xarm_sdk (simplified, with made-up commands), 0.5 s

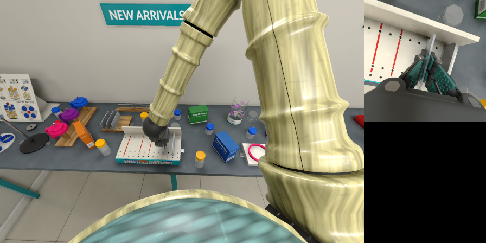R 555 -37 86, 35 -11 -93, -30 -95 0, 3. Base. Camera 127 -21 682, 66 -18 -73, -26 -96 0
arm.set_servo_cartesian([554.7, -37.3, 86.3, 179.8, -21.9, -17.3])
arm.set_gripper_position(23)
base.move(0.0, 0.0, 0.0)

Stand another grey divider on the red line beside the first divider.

arm.set_servo_cartesian([555.3, -37.9, 77.2, 179.9, -21.9, -17.4])
arm.set_gripper_position(0)
base.move(0.2, 0.0, 0.0)
